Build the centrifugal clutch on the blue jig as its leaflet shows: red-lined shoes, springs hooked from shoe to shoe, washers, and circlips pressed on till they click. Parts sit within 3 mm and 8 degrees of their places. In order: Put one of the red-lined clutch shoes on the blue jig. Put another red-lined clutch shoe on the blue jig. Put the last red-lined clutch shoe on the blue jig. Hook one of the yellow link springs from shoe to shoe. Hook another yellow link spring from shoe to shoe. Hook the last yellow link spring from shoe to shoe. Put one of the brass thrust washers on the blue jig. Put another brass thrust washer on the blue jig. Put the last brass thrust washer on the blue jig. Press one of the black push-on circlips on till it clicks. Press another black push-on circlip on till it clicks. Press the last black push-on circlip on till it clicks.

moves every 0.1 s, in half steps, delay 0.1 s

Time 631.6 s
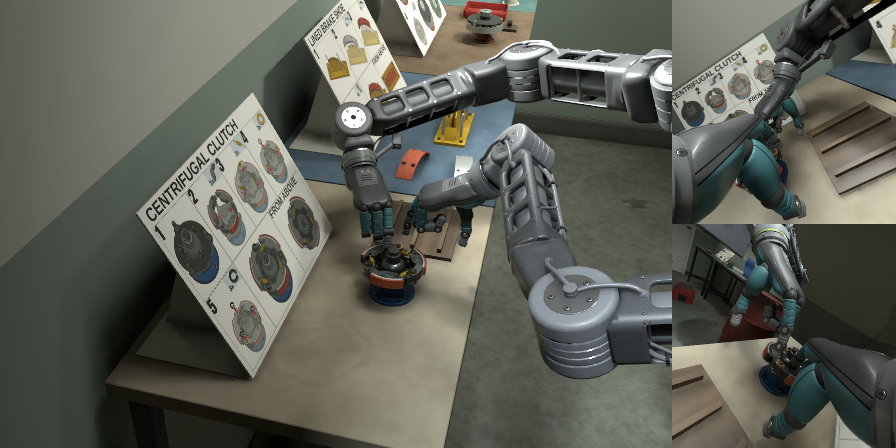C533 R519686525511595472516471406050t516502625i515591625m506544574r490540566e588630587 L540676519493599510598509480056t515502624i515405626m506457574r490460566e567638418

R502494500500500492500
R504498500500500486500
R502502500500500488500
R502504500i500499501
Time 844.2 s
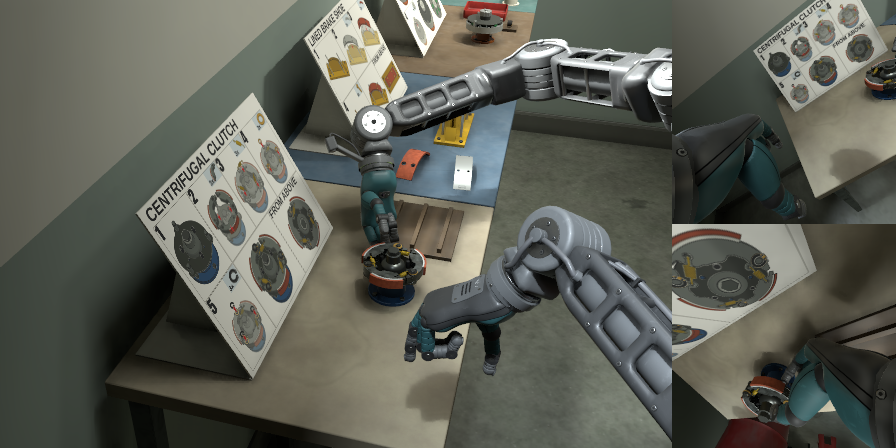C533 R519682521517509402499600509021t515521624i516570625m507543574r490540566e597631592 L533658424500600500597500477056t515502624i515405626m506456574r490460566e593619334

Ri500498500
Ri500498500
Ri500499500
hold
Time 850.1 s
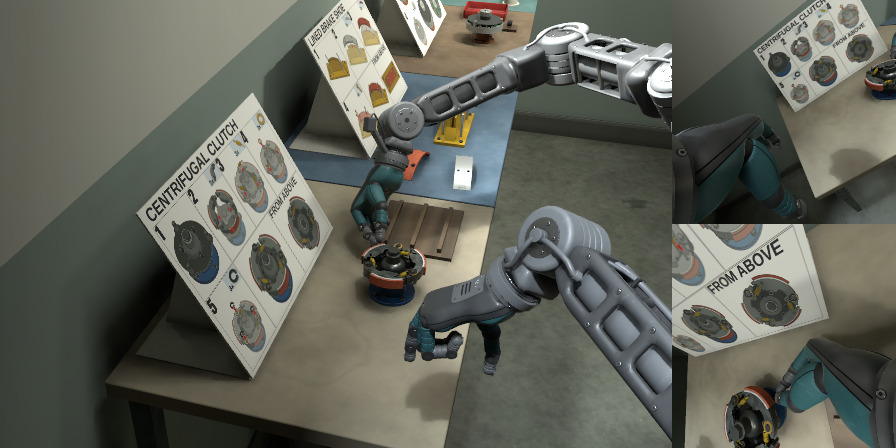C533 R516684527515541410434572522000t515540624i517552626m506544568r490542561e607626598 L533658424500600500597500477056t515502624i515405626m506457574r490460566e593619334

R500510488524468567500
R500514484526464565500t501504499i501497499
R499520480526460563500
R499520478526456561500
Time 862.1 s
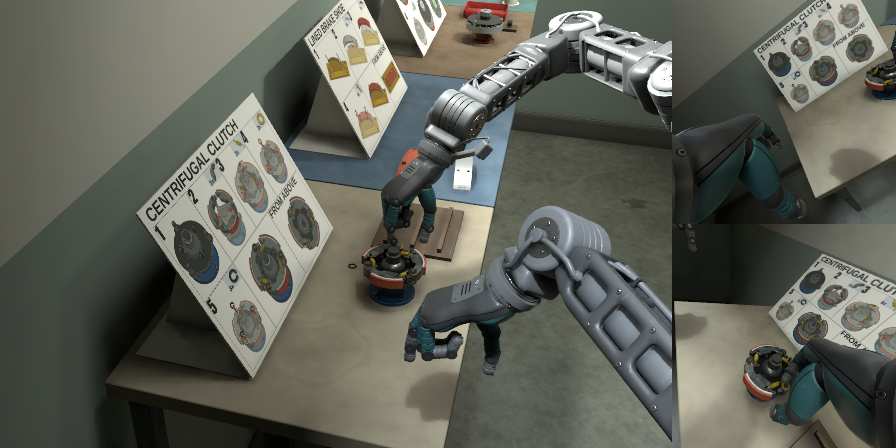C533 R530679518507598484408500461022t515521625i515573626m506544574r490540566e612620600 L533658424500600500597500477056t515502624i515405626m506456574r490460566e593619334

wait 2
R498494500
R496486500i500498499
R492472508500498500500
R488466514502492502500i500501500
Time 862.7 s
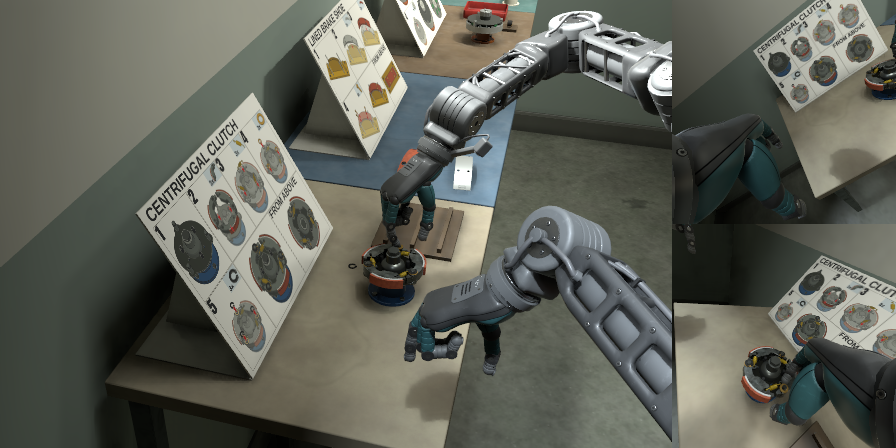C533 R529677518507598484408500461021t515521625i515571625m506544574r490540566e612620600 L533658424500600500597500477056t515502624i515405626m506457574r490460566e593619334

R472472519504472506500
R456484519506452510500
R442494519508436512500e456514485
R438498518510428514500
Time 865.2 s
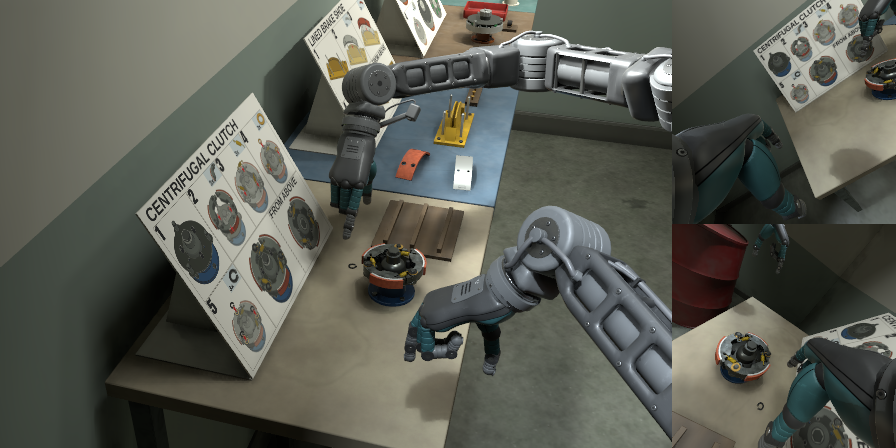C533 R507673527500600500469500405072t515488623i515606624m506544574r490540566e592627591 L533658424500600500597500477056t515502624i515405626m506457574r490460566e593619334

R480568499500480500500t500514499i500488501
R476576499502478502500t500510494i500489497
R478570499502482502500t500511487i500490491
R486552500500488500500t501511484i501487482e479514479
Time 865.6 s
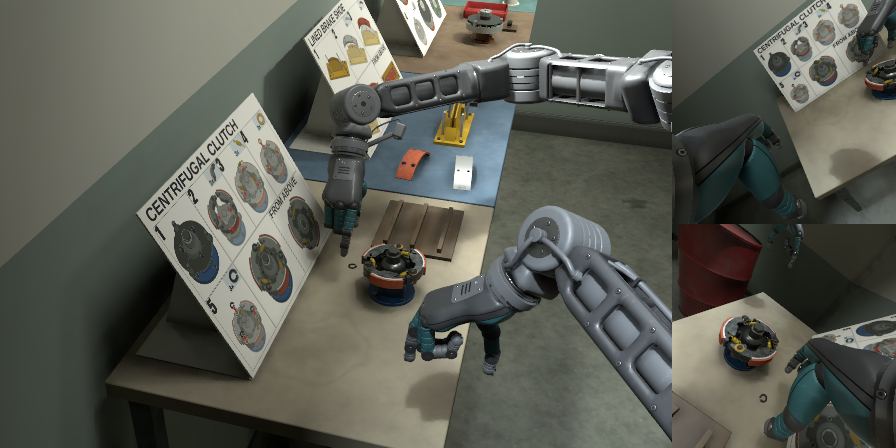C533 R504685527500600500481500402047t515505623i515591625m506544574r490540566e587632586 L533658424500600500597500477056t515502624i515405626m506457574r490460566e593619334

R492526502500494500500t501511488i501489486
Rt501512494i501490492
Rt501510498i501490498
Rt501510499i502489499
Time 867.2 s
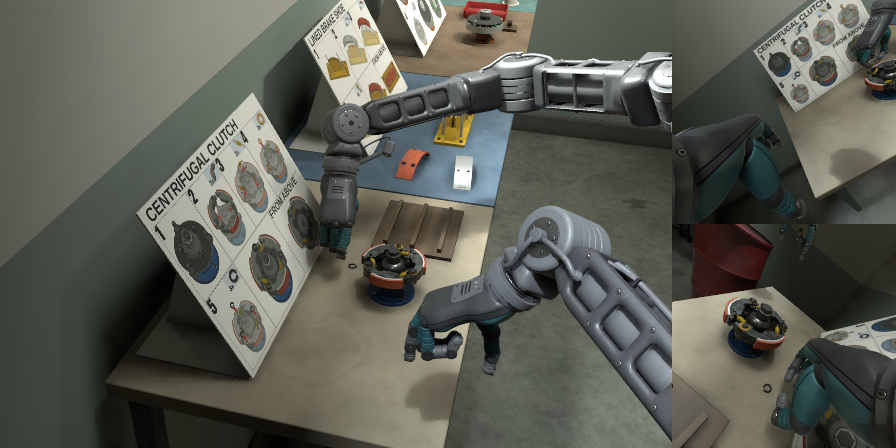C533 R502693527500600500486500401009t517530606i518564608m506543575r490540566e585635583 L533658424500600500597500477056t515502624i515405626m506456574r490460566e593619334

R516526490
R508522494
R502516498
R500514500
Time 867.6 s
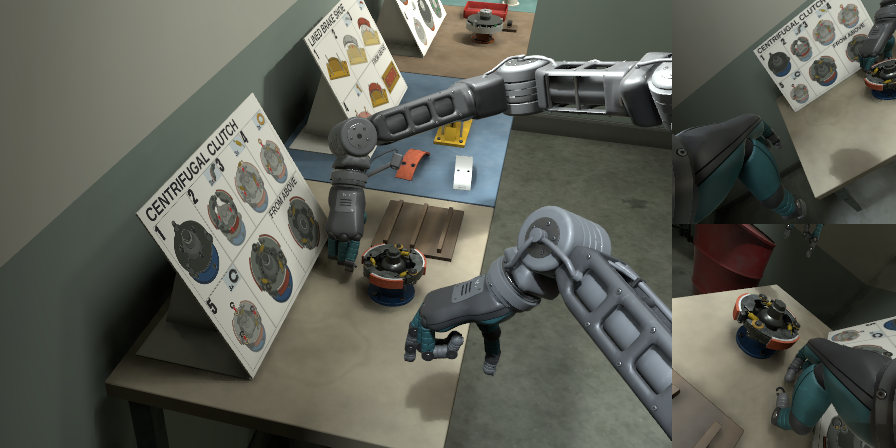C533 R505698525500600500486500401009t517530606i518564608m506543575r490540566e586636584 L533658424500600500597500477056t515502624i515405626m506456574r490460566e593619334

R500510500
R500506500
hold
hold
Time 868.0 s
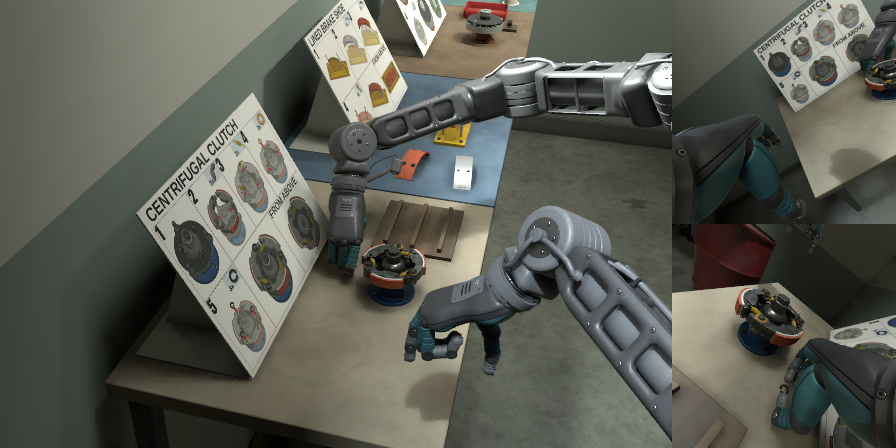C533 R505700525500600500486500401009t517530606i518564607m506543575r490540566e586637584 L533658424500600500597500477056t515502624i515405626m506456574r490460566e593619334

hold
R500502500
hold
R500504500
hold
hold
Rt500505500i500496501
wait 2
R502502502500500500500i500495500
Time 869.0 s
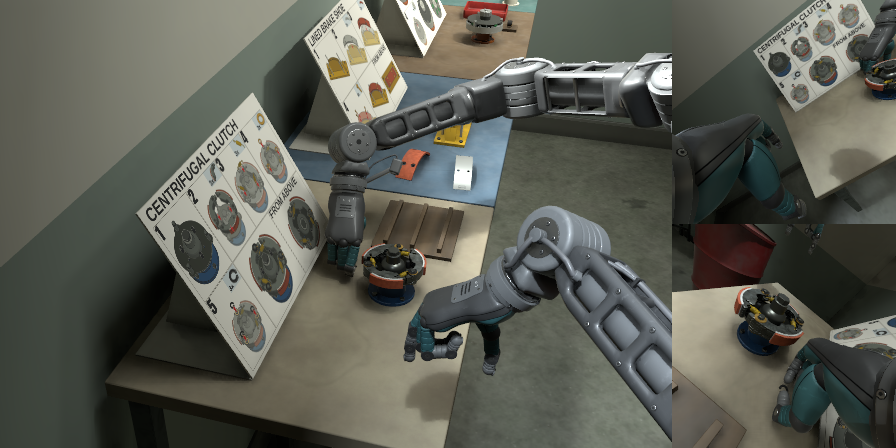C533 R505700525500600500486500401004t517534606i518561608m506543575r490540566e586637584 L533658424500600500597500477056t515502624i515405626m506457574r490460566e593619334

Rt500501500
Rt500501500i500495500
Rt500500499i500499499m500500499r500500499
Rt501502498i501497498m500500497r500500497
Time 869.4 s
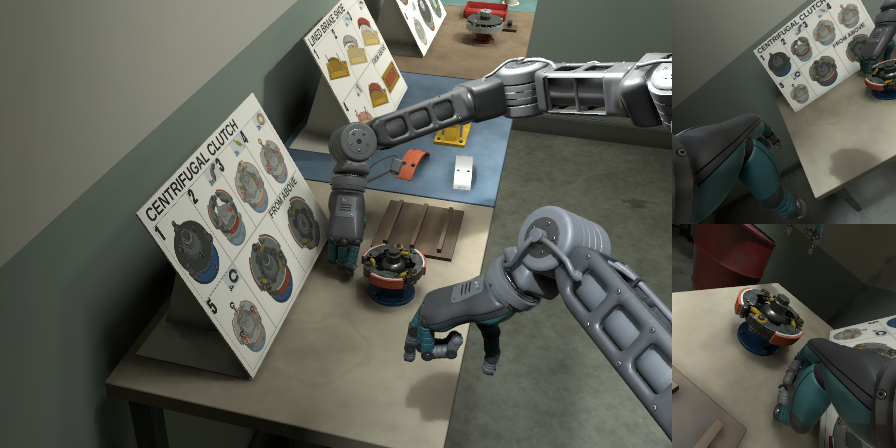C533 R505700525500600500486500401002t517534607i518558608m506543575r490540566e587637584 L533658424500600500597500477056t515502624i515405626m506457574r490460566e593619334

hold
Rt501504498i501496499m500500497r500500497
Rm500500497r500500497
Rm500500497
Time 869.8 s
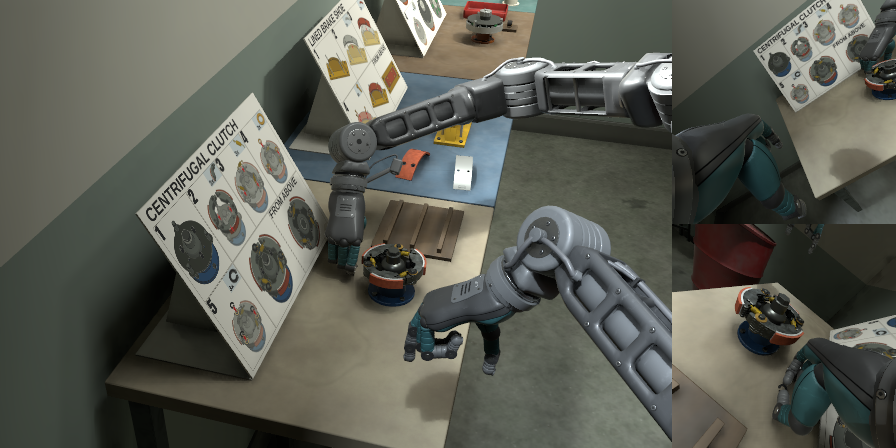C533 R505700525500600500486500401002t518534606i519558608m506543571r490540563e587637584 L533658424500600500597500477056t515502624i515405626m506456574r490460566e593619334

Rm500500497r500500497
R500500500
R502500500m500500497r500501497
R502498500
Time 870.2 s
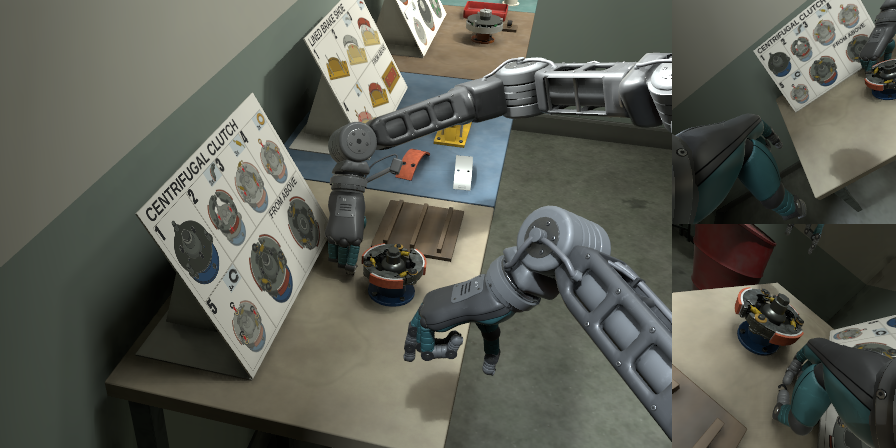C533 R505700526500600500486500401002t518534606i519558608m506543568r490540559e586637584 L533658424500600500597500477056t515502624i515405626m506457574r490460566e593619334

hold
R500494500m500501498r500501499
Rt500503499m500501499
Rt500502499i500497498m500501500r500501501
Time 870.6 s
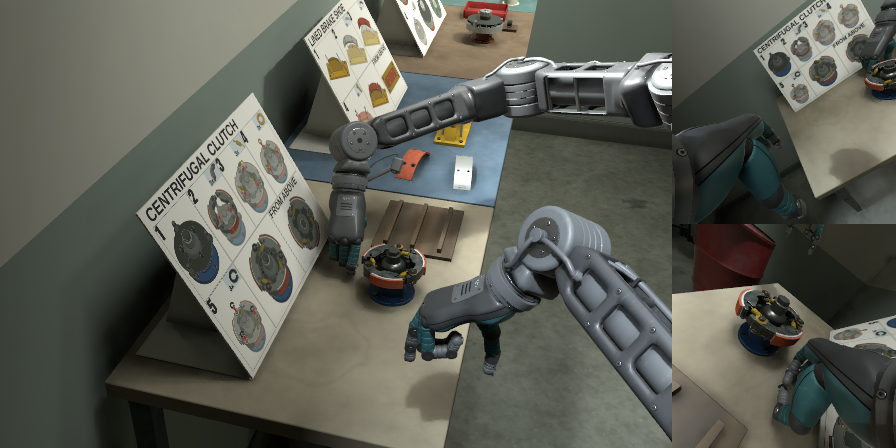C533 R506699526500600500486500401003t518534606i519558608m506544565r490542557e587637584 L533658424500600500597500477056t515502624i515405626m506457574r490460566e593619334

Rm500500502r500500502
hold
Rm500499502r500499502
R500500500500514500500
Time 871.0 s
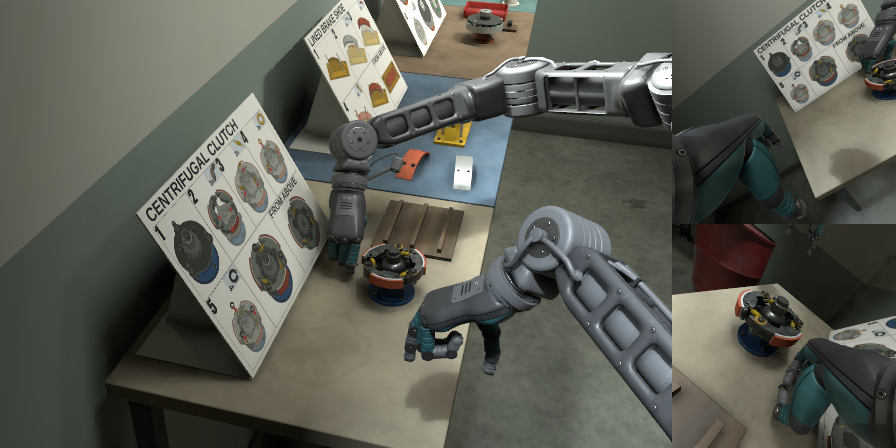C533 R506699526500600500486500401003t518534606i518558608m506544566r490542559e587637584 L533658424500600500597500477056t515502624i515405626m506457574r490460566e593619334

R500500500498530500500
R500502502500548500500
R500502504500558500500
R500502502500562500500
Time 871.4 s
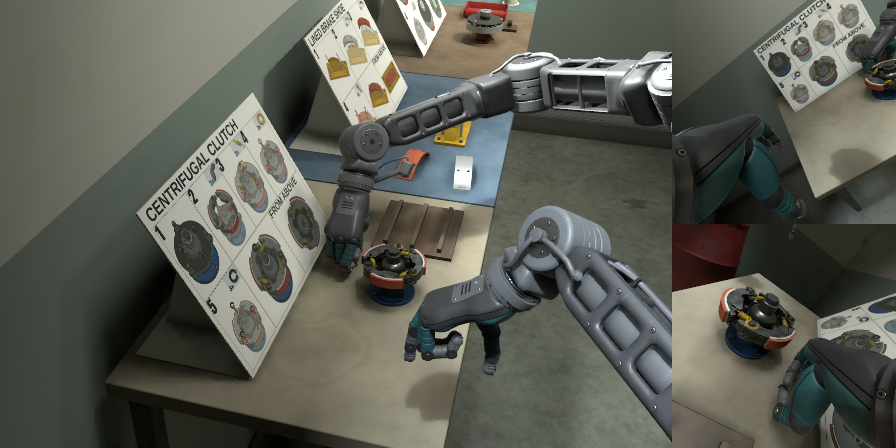C533 R505699526500600500462500407002t518534606i518558608m506543567r490541560e590636587 L533658424500600500597500477056t515502624i515405626m506457574r490460566e593619334

R500502502498558500500
R500500502498546500500
R502500502498532500500t500503499
R500502500500516500500t500502499r500500499
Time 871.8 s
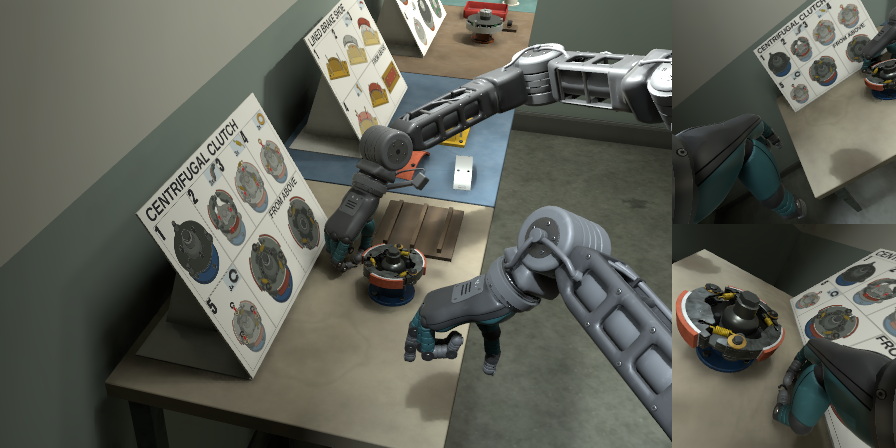C533 R505699526500600499431500427002t518534606i518558608m506543567r490541560e595633591 L533658424500600500597500477056t515502624i515405626m506457574r490460566e593619334

R500506500i501498499
R500506498t500501500i500499500r500501500
Rt500499500i500501500r500500501
Rt500497500i499503500
Rt500495500i499505500 L500500498
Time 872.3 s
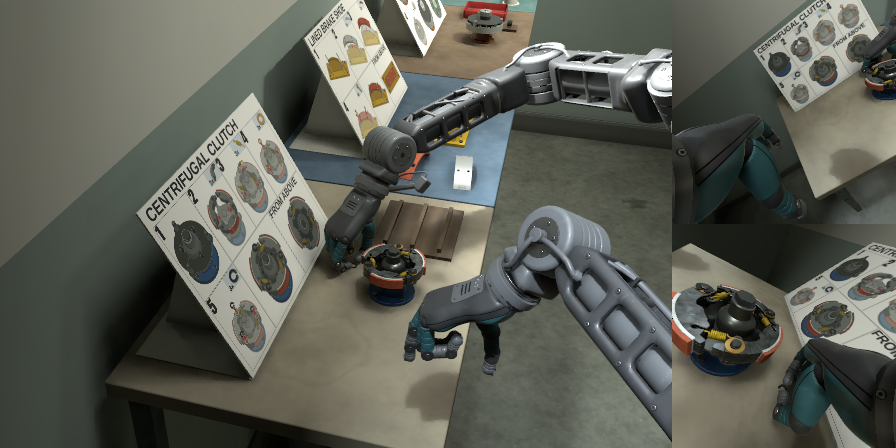C533 R505700526500600499428499430003t518533606i518558608m506543567r490542560e596633591 L533658424500600500597500477056t515502624i515405626m506457574r490460566e593619334

hold
Ri499504501
hold
Rt500499500i499503501
R500500500500498500500
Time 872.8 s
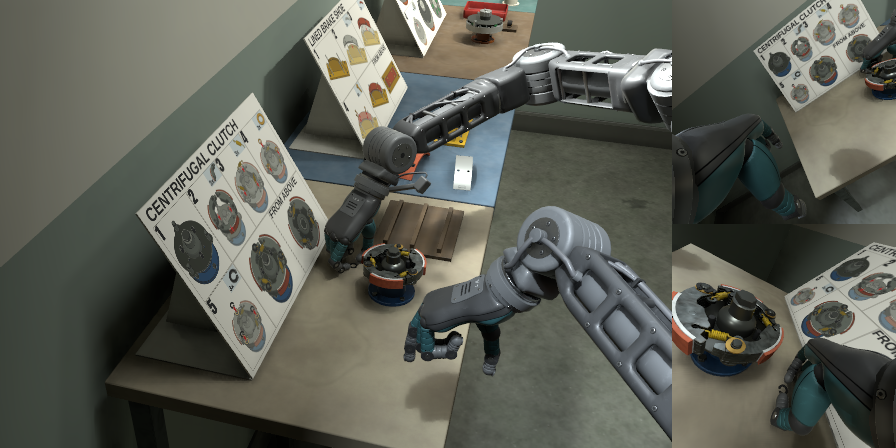C533 R505700526500600499428499430009t518529606i518562607m506544567r490541560e596633591 L533658423500600500597500477056t515502624i515405626m506457574r490460566e593619334

R500498500500492500500t500499500
R502498500500476500500t500500501
R502498498500460500500t500501500i500501501
R502500498500444500500
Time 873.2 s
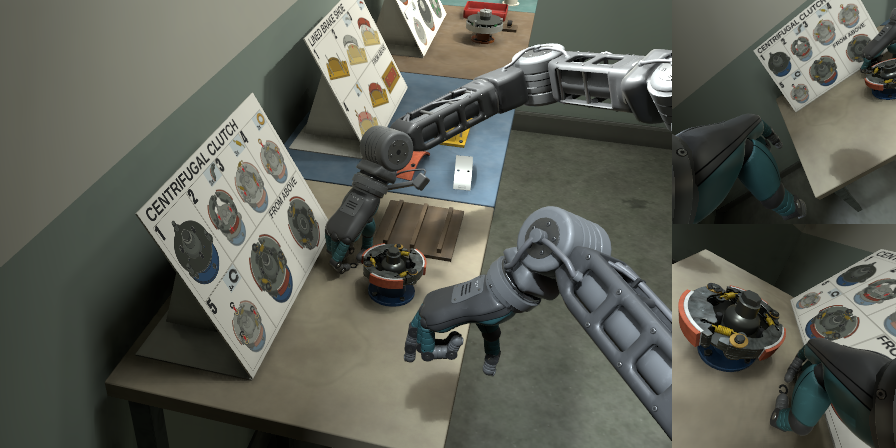C533 R506700526500600500437499423011t518528606i517565608m506544567r490541560e596633591 L533658423500600500597500477056t515502624i515405626m506457574r490460566e593619334

R502500498500434500500m500500501e469510477
R502500498500438500500m500500502r500500501
R500500498500454500500
R502504500500472500500i500499499m500500503r500499503
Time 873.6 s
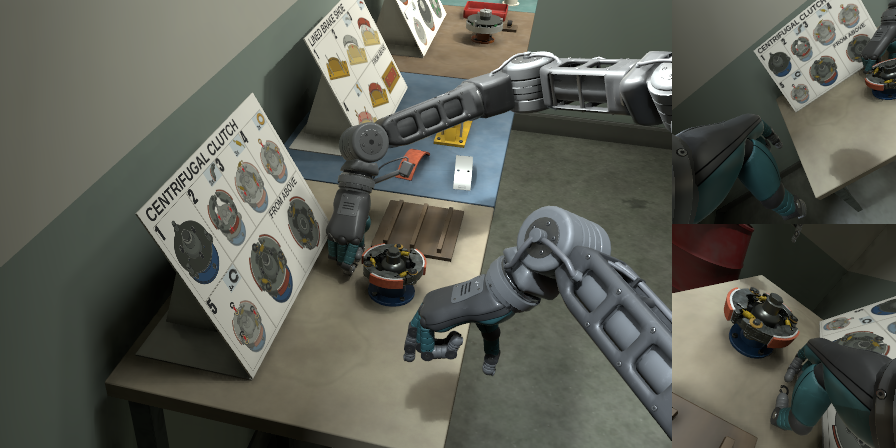C533 R506700526500600499474499403010t518529606i518565608m506543569r490541561e590635587 L533658423500600500597500477056t515502624i515405626m506457574r490460566e593619334

R502506500
R500506500500496500500
R500504500
hold
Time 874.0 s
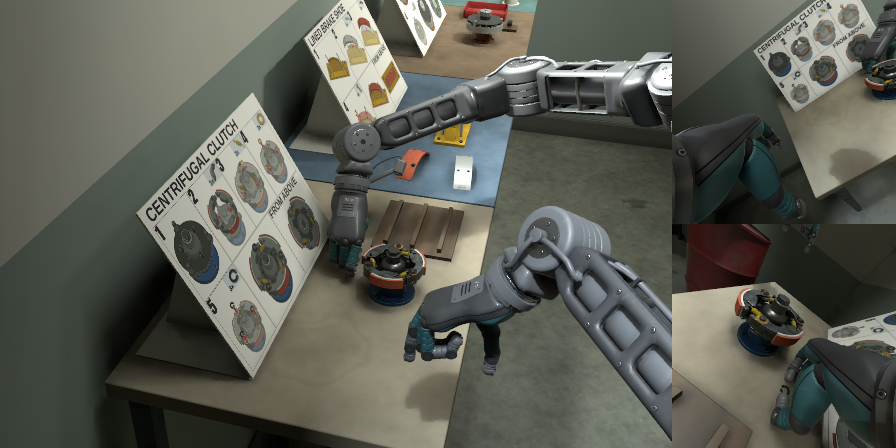C533 R506700526500600499483499401009t518529606i518564607m506543571r490540564e588637585 L533658423500600500597500477056t515502624i515405626m506457574r490460566e593619334

Rt500500501 L500500500
hold
Ri500501501
R500504502t499504501i500496501m500500503r500500503
Rt499505501
R500502502t500504500i501495500r500500502
Rt500503500i500495500
Ri500495500
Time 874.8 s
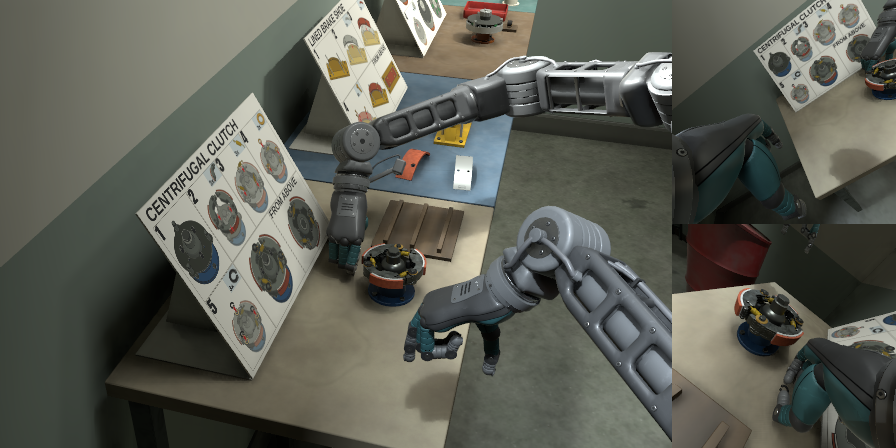C533 R506700526500600499483499401003t517534607i518560608m506543574r490540566e588637585 L533658423500600500597500477056t515502624i515405626m506457574r490460566e593619334

R500504500t500498500i500499500
Rt501500498i501498498m500500499r500500498
Rt501502498i501497498m500500497r500500497
R502502502t500504498r500500497
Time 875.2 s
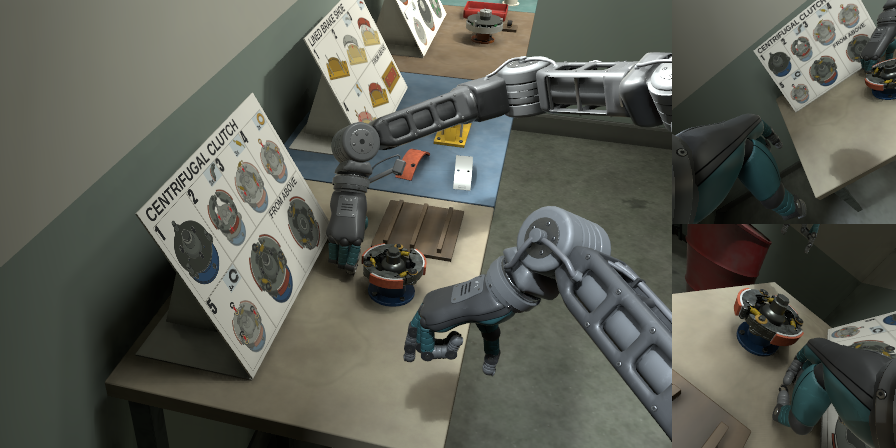C533 R506700526500600499483499402003t518533606i519558607m507543573r490540565e588637585 L533658423500600500597500477056t515502624i515405626m506457574r490460566e593619334

Ri500496499m500500497r500500497
Rm500500497r500500497
Rm500500497r500500497
Rm500500497r500500497
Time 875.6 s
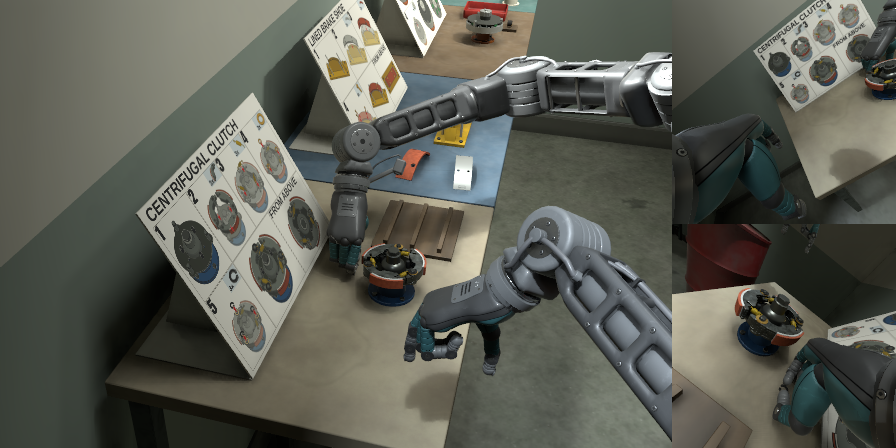C533 R506700526500600499483499402003t518533606i518558608m507543569r490540561e588637585 L533658423500600500597500477056t515502624i515405626m506457574r490460566e593619334

R500500500
R500494500m500500497r500501498
R500484502
R500468500502504500500
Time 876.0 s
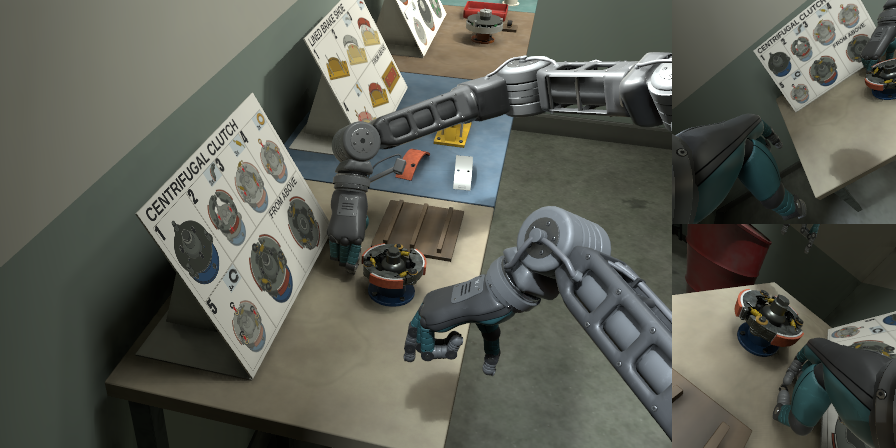C533 R506699526500600499483499402003t518534606i518558608m507543566r490541558e588637585 L533658423500600500597500477056t515502624i515405626m506457574r490460566e593619334

R502452500502510500500t500502499i501497498m500501500r500501500
R506436502500526500500t500501499m500501501
R514426508500544500500m500500502r500500501
R524428505500560498500i500497499m500500502r500500502
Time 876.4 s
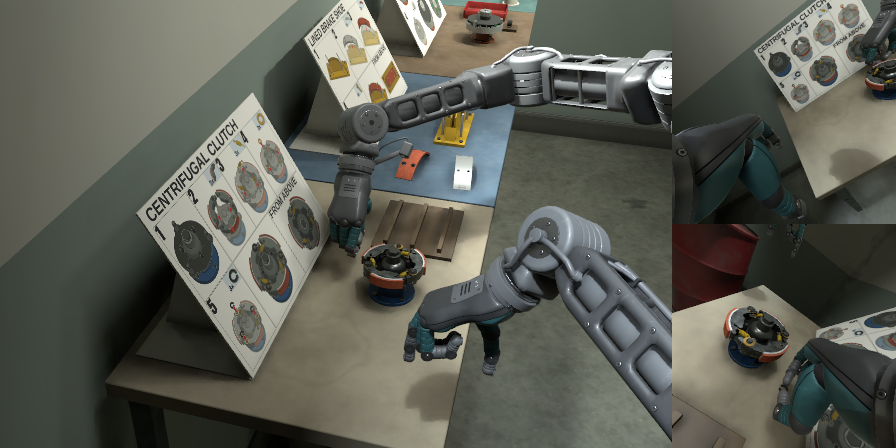C533 R507689526500600500470500405003t518533606i519558608m507544566r490542558e590633588 L533657423500600500597500477056t515502624i515405626m506457574r490460566e593619334

R532440499500570498500
R540466489500574498500t500502499r500500501 L500500498
R546488483500574500500t500503499i501496498
R549502479500570500500i501495498m500500499r500500499
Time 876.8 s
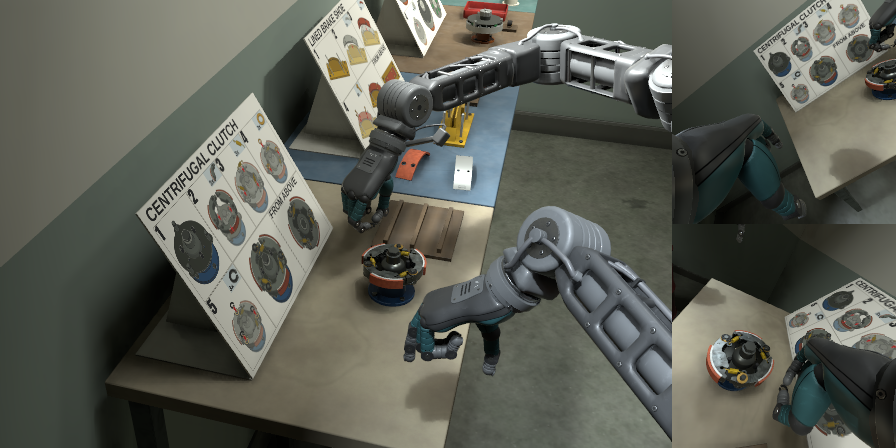C533 R514678526501600501429501430003t518533606i518558608m507544567r490542560e601625596 L533658423500600500597500477056t515502624i515405626m506457574r490460566e593619334

R547506479500568500500r500500498
R538506483498558500500t500504498m500500498
R526504489498544500500
R514504494500526500500r500501499
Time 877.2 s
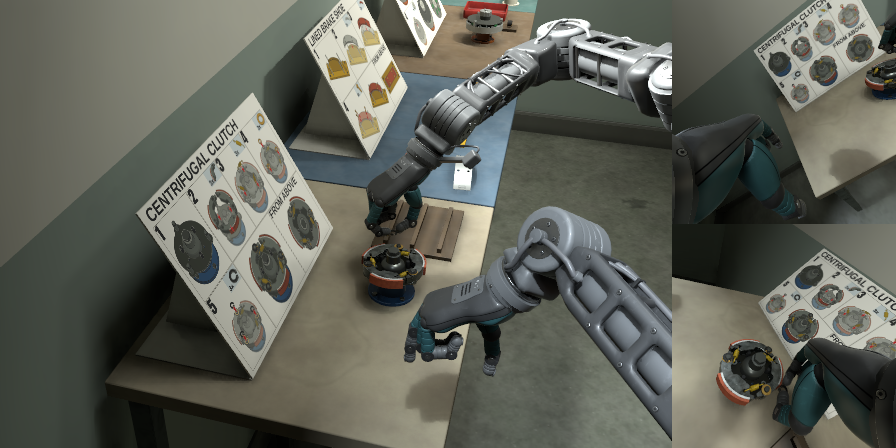C533 R523679522500600500406500467003t518533607i518558608m507544566r490542558e606623598 L533658423500600500597500477056t515502624i515405626m506457574r490460566e593619334

R506502498
Rt500503498i501497498
Rm500500501r500499502
Ri500497498m500500502
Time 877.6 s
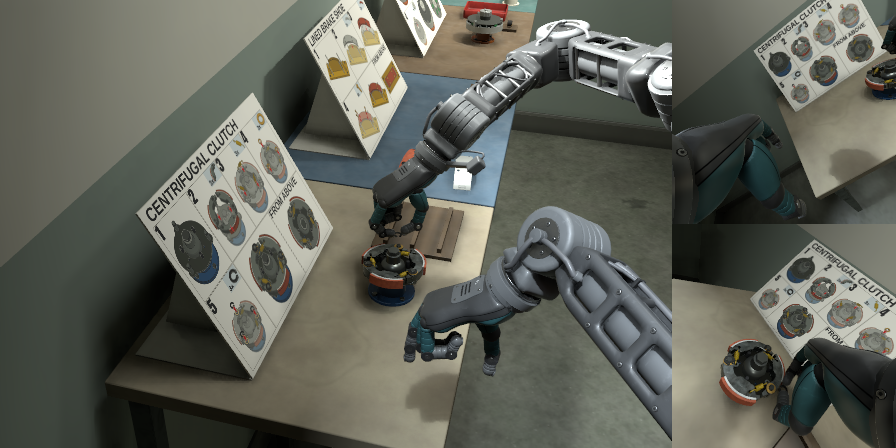C533 R524679522500600500403500475003t518533607i519558608m507544565r490543557e606624598 L533658423500600500597500477056t515502624i515405626m506456574r490460566e593619334

R500504490r500499502
R501510478t500502499m500500502
R503512478
R500512488
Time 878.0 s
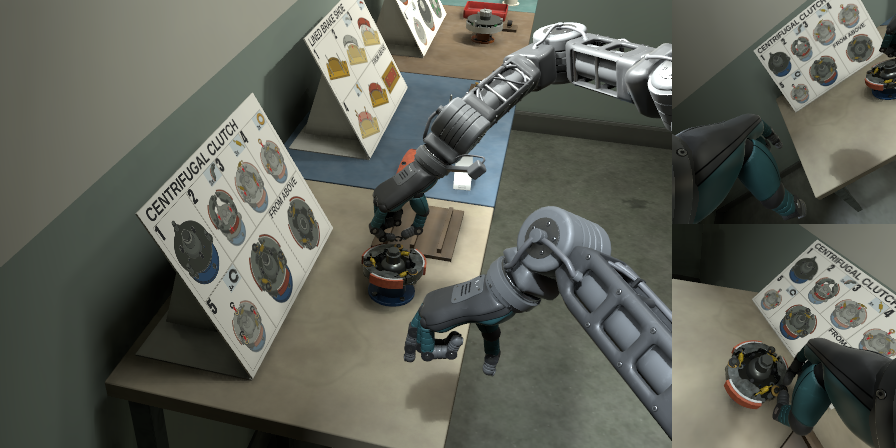C533 R524681519500600500403500474003t518533607i518558608m507544567r490542560e605625597 L533658423500600500597500477056t515502624i515405626m506457574r490460566e593619334

hold
R500504500
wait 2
R502502500
R502504500
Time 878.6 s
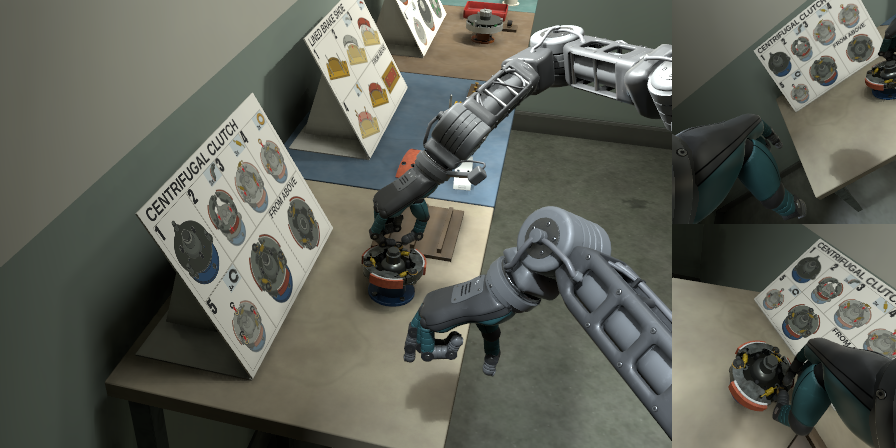C533 R524682518500600500403500474003t518533607i518558608m507544568r490542560e604626597 L533658423500600500597500477056t515502624i515405626m506457574r490460566e593619334

hold
R500502500
hold
hold
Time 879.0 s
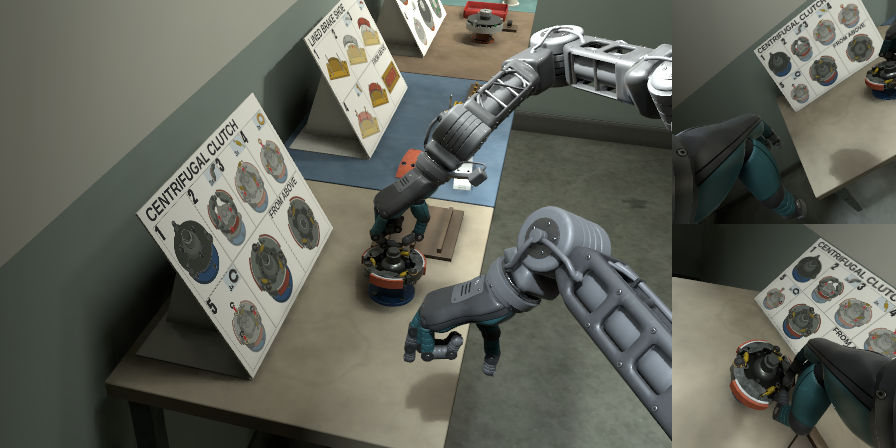C533 R525683518500600500403500474003t518533607i518558608m507544568r490542560e604626597 L533658423500600500597500477056t515502624i515405626m506457574r490460566e593619334

hold
R500506500
R500510500
R500514500
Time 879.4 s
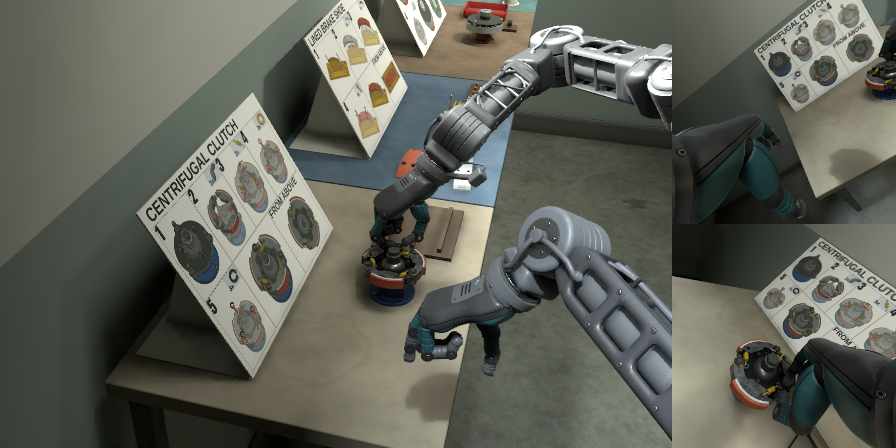C533 R524683518500600500403500474003t518533607i518558608m507544568r490542560e604626597 L533658423500600500597500477056t515502624i515405626m506457574r490460566e593619334

R500514500
hold
R502512500500502498500i501496499
Rt500503500m500500499
Ri501495499r500500499
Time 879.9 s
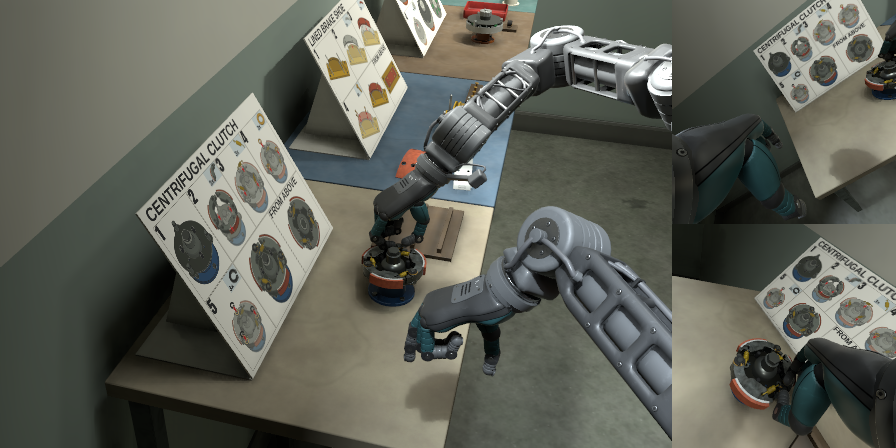C533 R524683518500600500403500475003t518533606i518558607m507544568r490542560e604626597 L533658423500600500597500477056t515502624i515405626m506457574r490460566e593619334

Rt499504499m500500498
Rm500500498r500501498
R500500498500500500500
R500500500
Rt500503499i501497499
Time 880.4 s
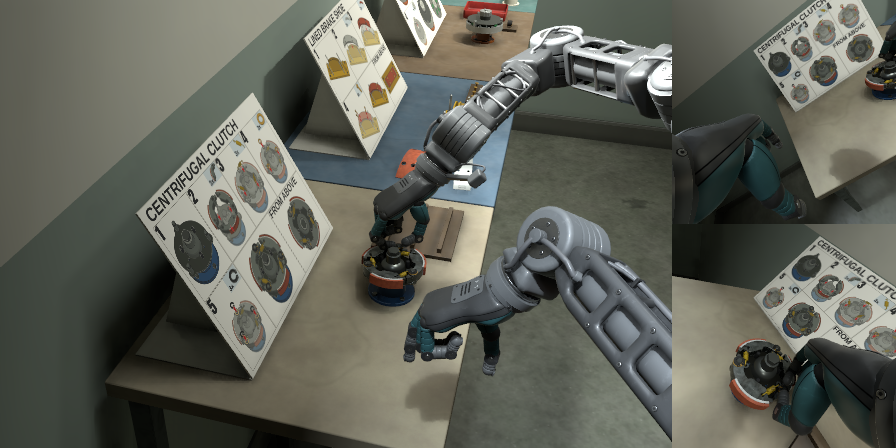C533 R524683518500600500403500475003t518533606i519558608m507544565r490542558e604626597 L533658423500600500597500477056t515502624i515405626m506457574r490460566e593619334

R502502500t500501499i500499499
Rt500499499i500501499
Rt500496501i499504500
Rt500494501i500505500
hold
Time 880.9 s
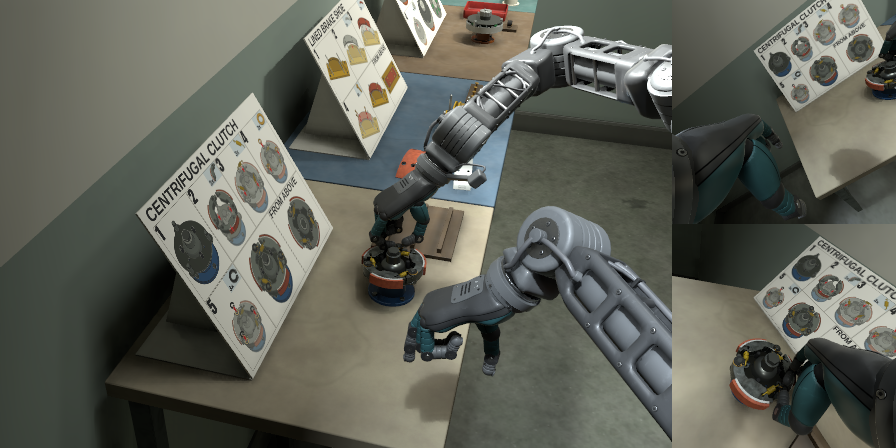C533 R524683518500600500403500475004t518533606i519559607m507544565r490542558e604626597 L533657423500600500597500477056t515502624i515405626m506456574r490460566e593619334

R500500500t500498499i500503500
hold
Ri499502500
R500492500500504498500i500501500
R504484502498512498500
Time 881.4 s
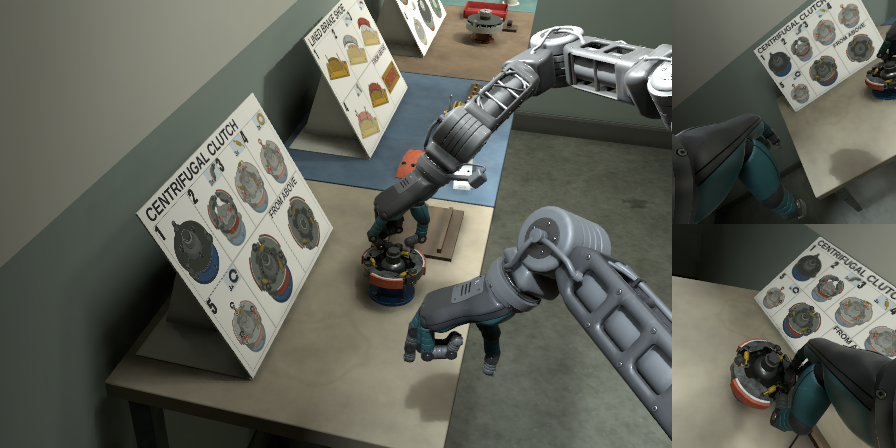C533 R525683518500600500403500475011t518528606i518564607m507544565r490542558e604626597 L533658423500600500597500477056t515502624i515405626m506456574r490460566e593619334

R508482506496532496500i500501500m500500503r500499503
R514488510494554492500m500500506r500499505
R520496511492570490500i499501500m500500506r500498506
R524502509490578488500m500500505r500499505
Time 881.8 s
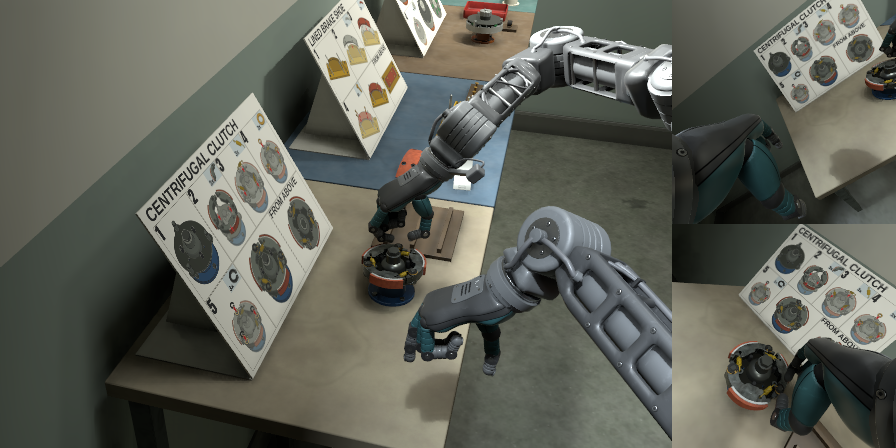C533 R526680519503600497400503496011t518528606i518565607m507544568r490542560e603627596 L533658423500600500597500477056t515502624i515405626m506457574r490460566e593619334

R526508509492580486500m500500503
R526516507494576484500r500500502
R520524505496560486500m499500501
R512528502498540490500e478516483
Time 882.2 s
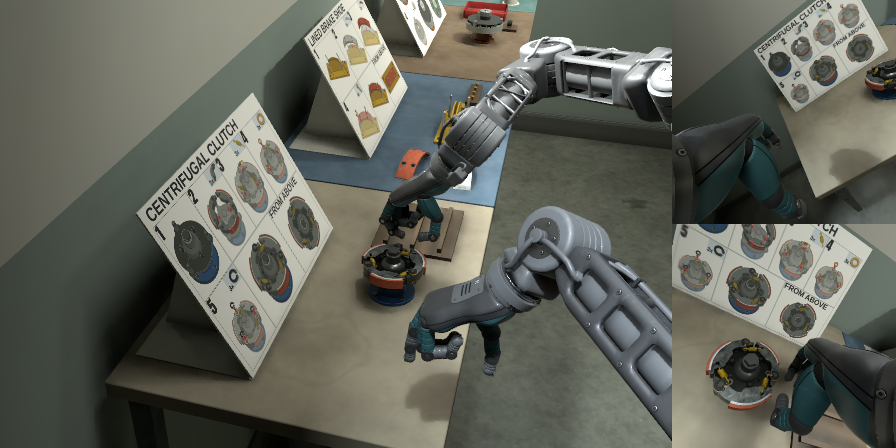C533 R532682520508599487414513549011t518528606i517566607m507544573r490540565e598631593 L533658423500600500597500477056t515502624i515405626m506457574r490460566e593619334

R504526500500520494500m500500501
R496520496
R492512494
R490504494
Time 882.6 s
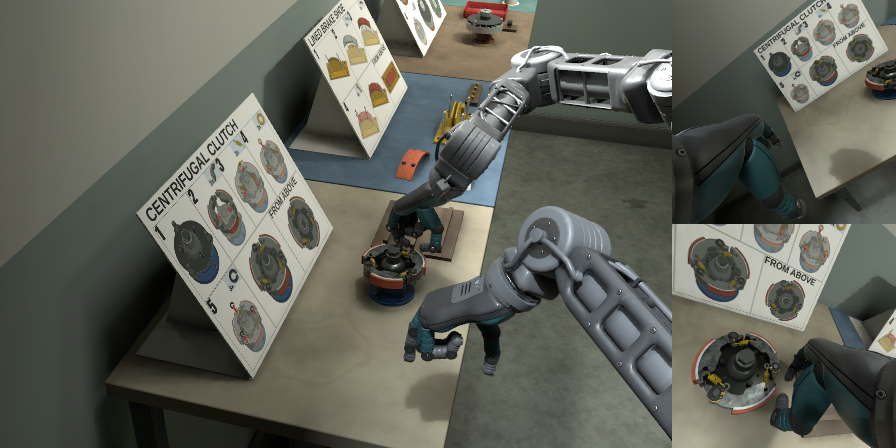C533 R533687520510598484425518564011t518528606i517566607m506544574r490540566e595634590 L533658423500600500597500477056t515502624i515405626m506456574r490460566e593619334

R494500496
hold
Rt500500501
hold
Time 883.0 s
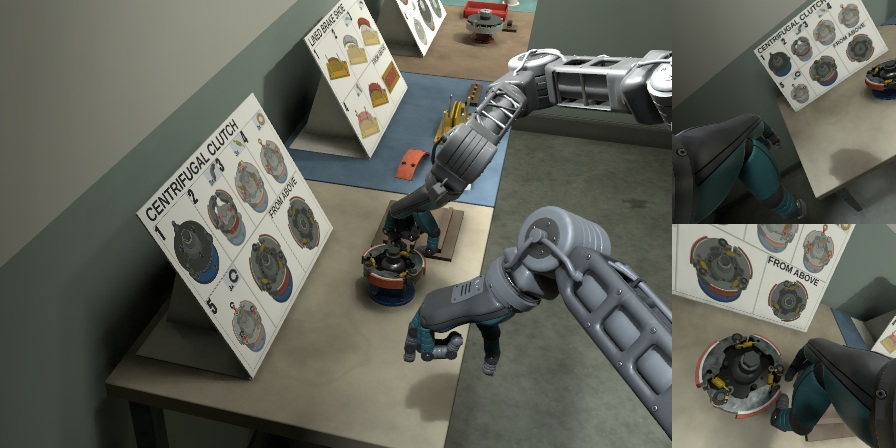C533 R532687519510598485425518564011t517528606i517566607m507544574r490540566e593635589 L533658423500600500597500477056t515502624i515405626m506457574r490460566e593619334

R498500498
hold
R496500498
R496500498
R496500498
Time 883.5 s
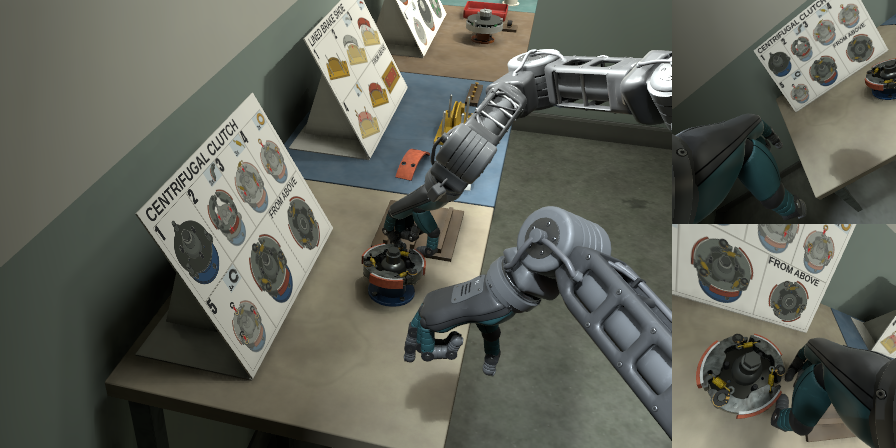C533 R531687519510598485425518564011t517528607i517566607m507544574r490540566e593635589 L533658423500600500597500477056t515502624i515405626m506456574r490460566e593619334

R496500498
hold
hold
R506496502t502501500
R514488508
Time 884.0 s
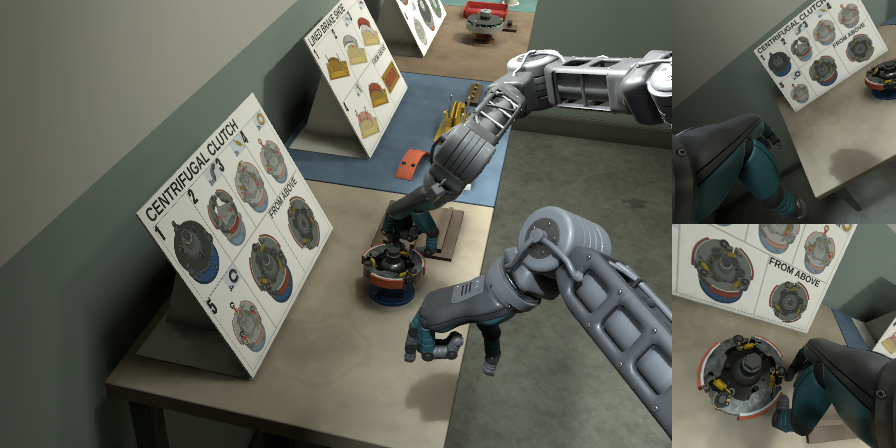C533 R531687519510598485425518564012t516528607i517566607m507544574r490540566e593635589 L533658423500600500597500477056t515502624i515405626m506457574r490460566e593619334

R514470514
R509452520500498500500t499494500i499506500
R501440524500486502500t498484505i498517507
R495438528502470506500t497483508i498517509
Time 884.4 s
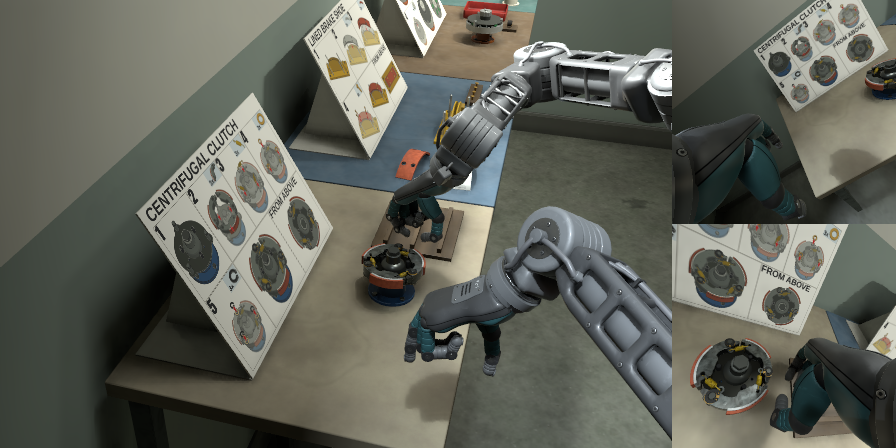C533 R533680522510598485424517563016t517526607i517569608m506544574r490540566e596632591 L533658423500600500597500477056t515502624i515405626m506457574r490460566e593619334

R489442534504448512500t497487507
R483448536506430514500
R481450536506420514500
R479452535506420514500
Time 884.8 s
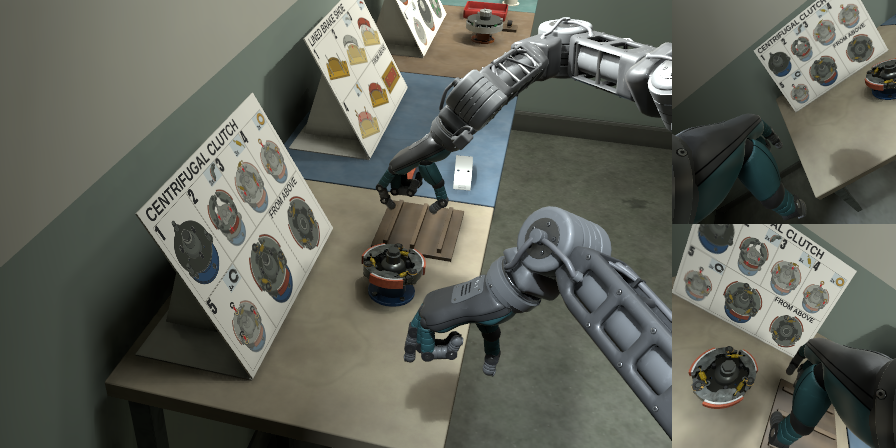C533 R530669529507599491404509528039t514510615i515584616m506544574r490540566e606623598 L533658423500600500597500477056t515502624i515405626m506456574r490460566e593619334

R479454533506424512500t501500500
R481460532506432510500
R483468526506446508500
R488478518504460506500
